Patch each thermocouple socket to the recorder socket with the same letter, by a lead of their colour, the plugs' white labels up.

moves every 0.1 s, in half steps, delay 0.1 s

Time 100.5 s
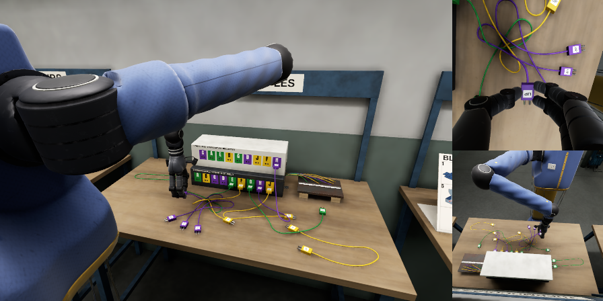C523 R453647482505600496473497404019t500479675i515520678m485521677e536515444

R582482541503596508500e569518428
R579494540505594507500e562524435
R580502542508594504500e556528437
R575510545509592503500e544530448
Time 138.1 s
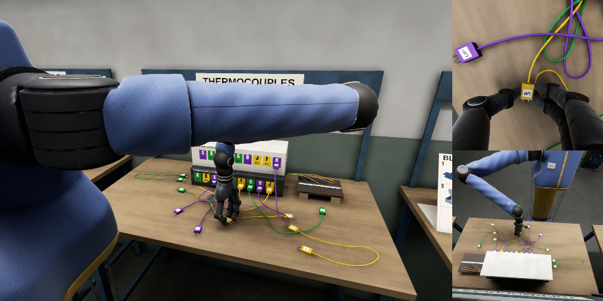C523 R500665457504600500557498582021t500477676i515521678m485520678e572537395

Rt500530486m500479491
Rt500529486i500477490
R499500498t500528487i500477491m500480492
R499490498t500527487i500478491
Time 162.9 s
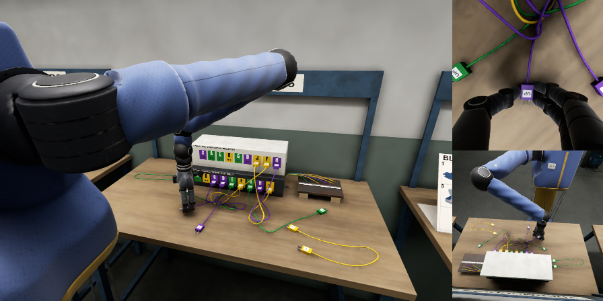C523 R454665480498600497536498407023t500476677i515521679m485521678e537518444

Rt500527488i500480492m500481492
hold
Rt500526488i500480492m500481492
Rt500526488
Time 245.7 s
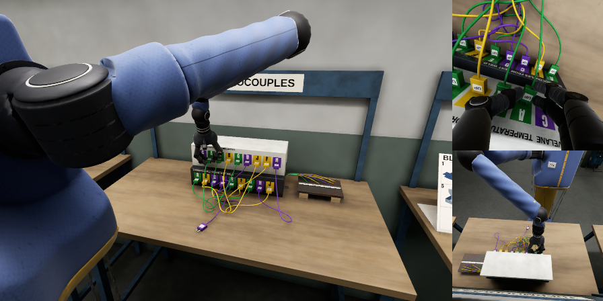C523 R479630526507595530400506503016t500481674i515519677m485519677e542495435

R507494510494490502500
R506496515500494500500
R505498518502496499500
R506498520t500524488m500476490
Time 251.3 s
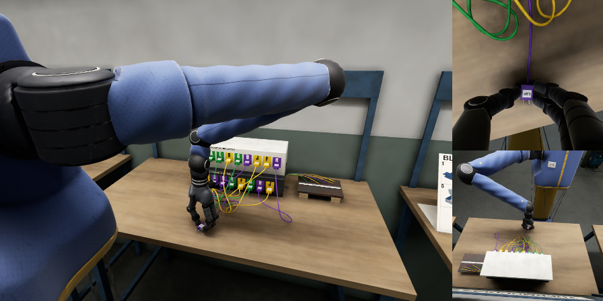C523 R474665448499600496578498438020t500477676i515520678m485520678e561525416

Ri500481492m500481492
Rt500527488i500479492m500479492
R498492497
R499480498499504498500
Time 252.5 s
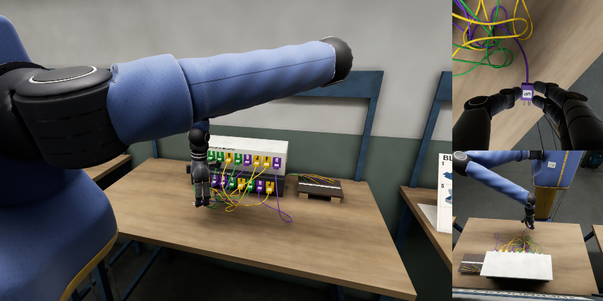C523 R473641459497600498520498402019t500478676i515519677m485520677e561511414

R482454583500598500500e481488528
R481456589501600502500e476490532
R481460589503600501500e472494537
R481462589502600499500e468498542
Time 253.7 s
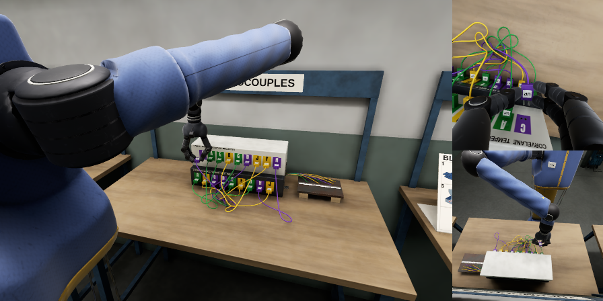C523 R466622516501600504402500519019t500478676i515519677m485520677e536499442

R506526540
R506518523502502499500
R500508507
hold
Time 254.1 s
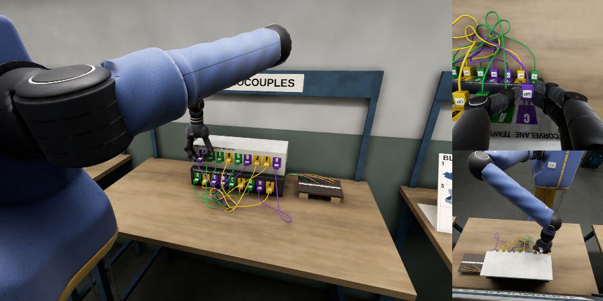C523 R467628527501600504404500529019t500478676i515519677m485520677e532502447

R496496498
hold
hold
R499498503
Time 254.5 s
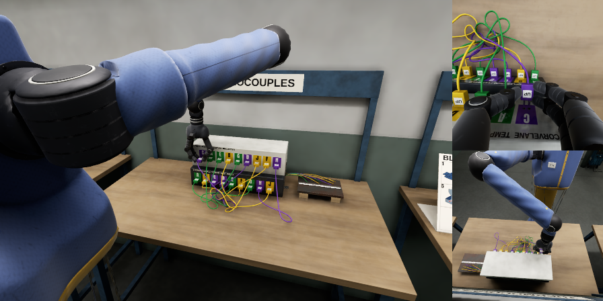C523 R467628527501600504404500529019t500478676i515519677m485520677e531502447

R498500508501500502500
R498500511
R500498510
R501496509
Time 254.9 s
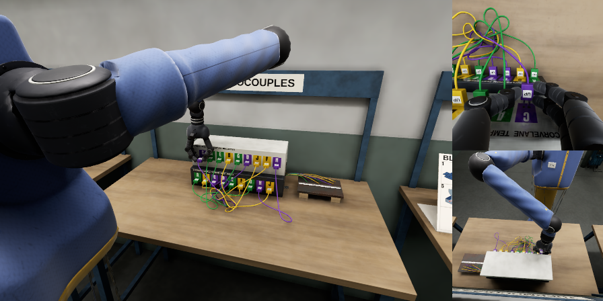C523 R467628528501600504404499529019t500479676i515519677m485520677e531503447

R501496509
R501496509
R501498512t500523490i500481493m500481493
Rt500511496i500491497m500491497
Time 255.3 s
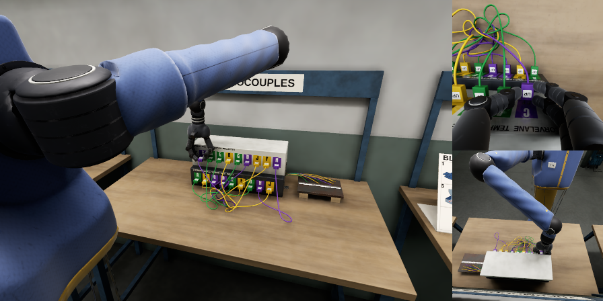C523 R468628530501600504404499529019t500478676i515519677m485520677e531503448

R499498503t500499500i500500501m500500501
R497498499503496498500t500498500i500501500m500502500
R496500498511492495500i500501500
R494504495520484491500
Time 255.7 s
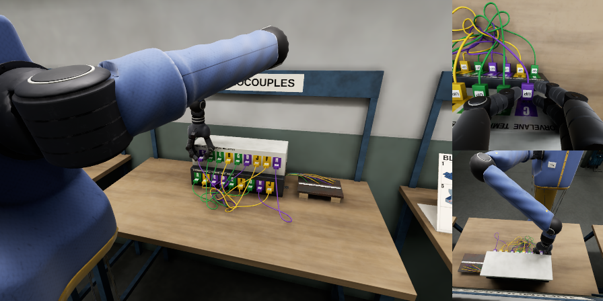C523 R468628531501600505404499528022t500477676i515521678m485521678e530503448

R493508490528476488500e521492481
R494510487531474486500i500500499
R494512487530476487500t500497501
R496510491520482491500t500498501i500498499
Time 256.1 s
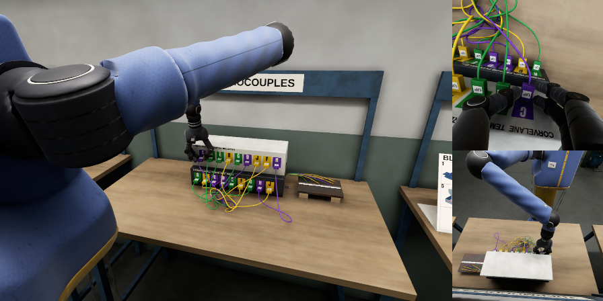C523 R467629530507597523401504514024t500476675i515523678m485521678e534501445

Rt500511497i500489497m500491497
R498506497503498501500t500523491i500480493m500482493
Rt500529486i500475490m500478491
R498504497
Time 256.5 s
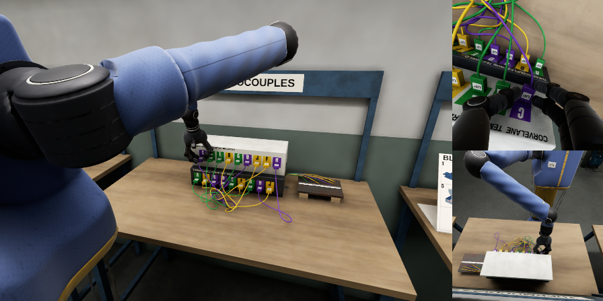C523 R467630530509594533401508507019t500478675i515522677m485517676e536501443

R501502497t500528487
hold
hold
R503496501490492502500
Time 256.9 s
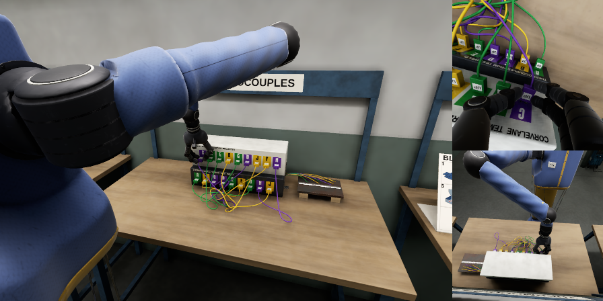C523 R467630529509594533400507507018t500479674i515521677m485517676e537501442

R505492504482486505500
R506492505486488505500
R506494508494494502500
R505496514500496500500
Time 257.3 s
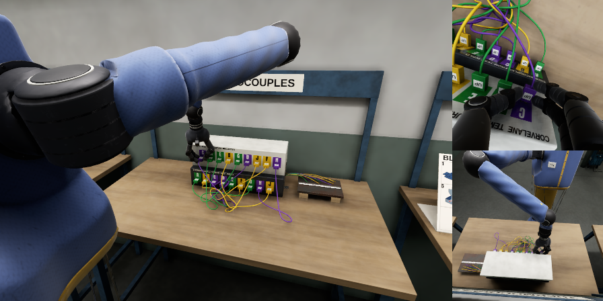C523 R468629530504597525400504499016t500480674i515520677m485518676e537501442

R505498518502496499500
R506498520
R505498518
R503498515i500476491m500478492
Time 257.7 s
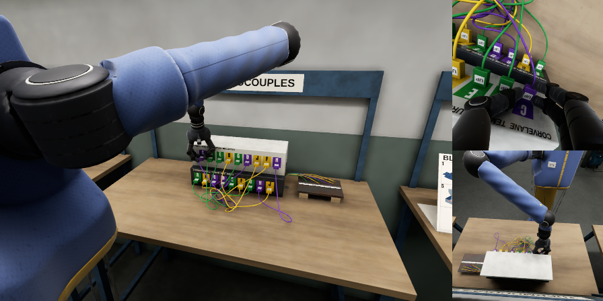C523 R469629531503597524400504496016t500481674i515520677m485518677e537501442

hold
hold
R500498507t500523489i500478492m500480492
R498498501t500512495i500488496m500490496
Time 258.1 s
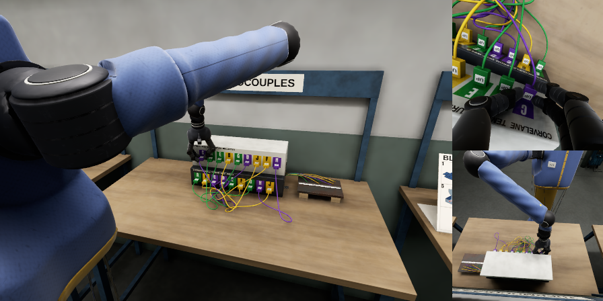C523 R469629531502597524400503496016t500481674i515521677m485519677e537501442

R497498499t500499501i500499500m500501500
R496496501t500494502i500504501m500505501
R496492501t500494502m500506501e495496503
R496484501t500490502i500507501m500508501e497490499
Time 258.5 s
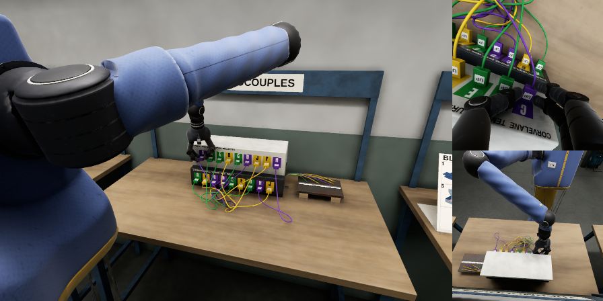C523 R469629531503597525400504496019t500479675i515521677m485520677e537501442

R494476487t500481502i500516501m500513501
R490468468500500500500t500471500i500525499m500519500
R486452449t500468499i500519499m500518500
R483436437t500479499i500510499
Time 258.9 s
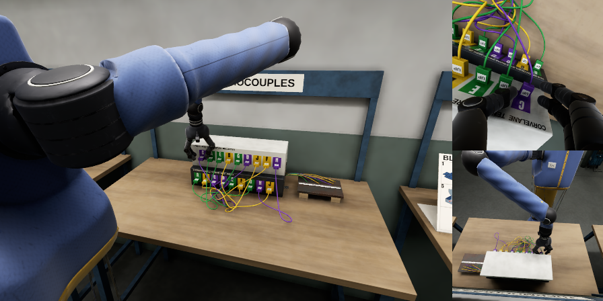C523 R467625529503597525400504496049t500464677i515537679m485534678e538497440

R478418430t500499500i500501500m500505500e516450467
R474408428t500508501e514440464
R475400429e511438460
R476396434t500505500e510440459
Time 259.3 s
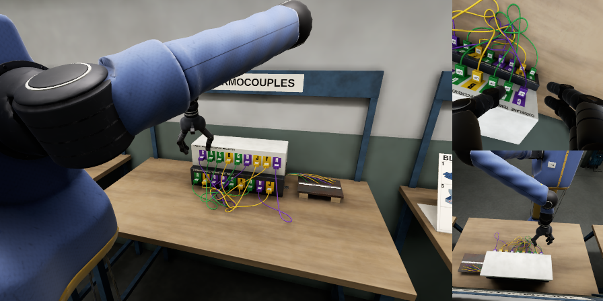C523 R464609515503597526400504496075t500448676i515546678m485545678e541487433

R477394436e510444459
R478394437e508442458
R478396437e505440455
R478396437e501436453
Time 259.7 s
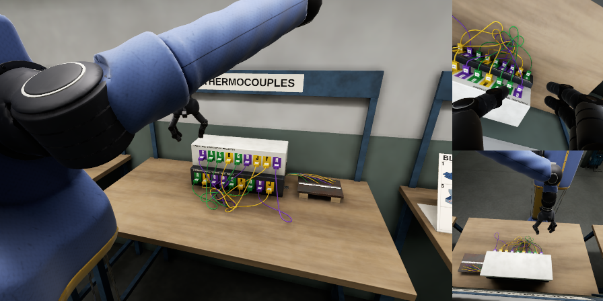C523 R460588502503597526400504496070t500453676i515546678m485545678e543474424

R480406443e489420449
R484420453e486422451
R486442466e492450464
R490464478
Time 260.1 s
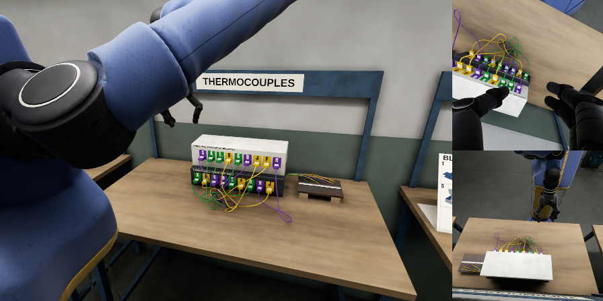C523 R457569491503597526400504496070t500453676i515546678m485545678e541458413

R496482491
R498494497
hold
hold
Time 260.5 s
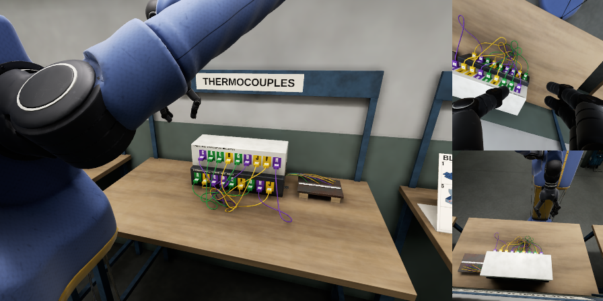C523 R456564488503597525400504497070t500453676i515546678m485545678e541455411

R495496496
hold
R496496498
R496496498
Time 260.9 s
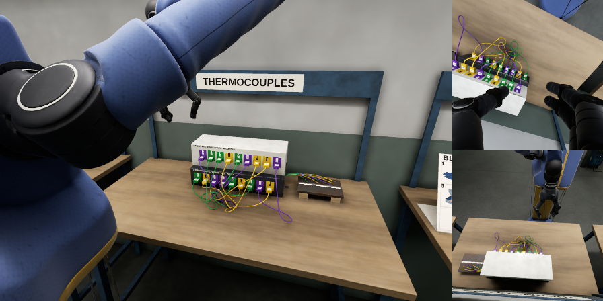C523 R456564488503597525400504496070t500453676i515546678m485545678e541454411

hold
hold
R496498498
hold
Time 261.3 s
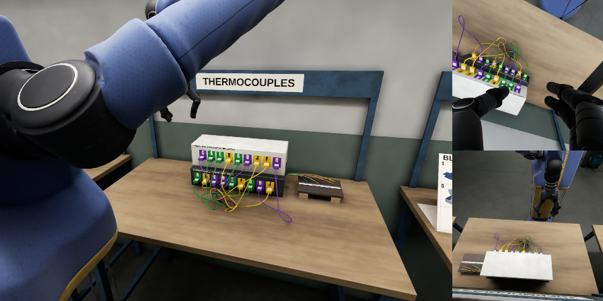C523 R456564488503597525400504496070t500453676i515546678m485545678e541454411

hold
hold
hold
hold
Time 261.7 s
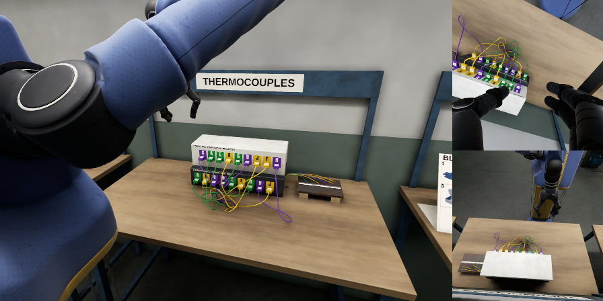C523 R456564488503597525400504496070t500453676i515546678m485545678e541454411

hold
hold
hold
hold
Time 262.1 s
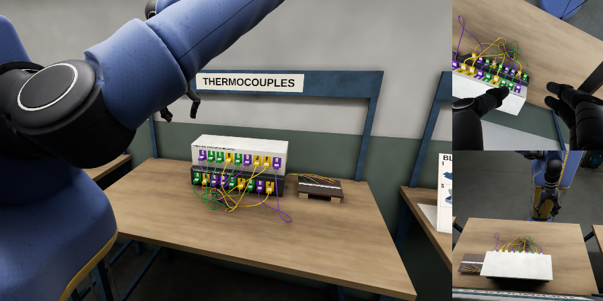C523 R456564488503597525400504496070t500453676i515546678m485545678e541454411

hold
hold
hold
hold
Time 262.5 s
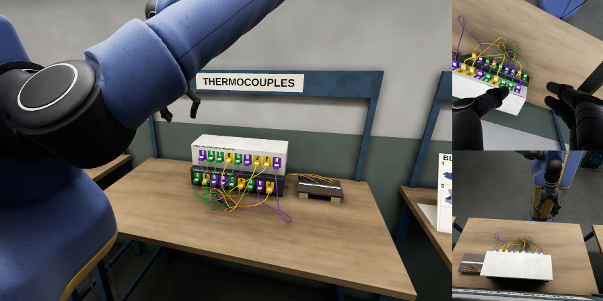C523 R456564488503597525400504496070t500453676i515546678m485545678e541454411

done
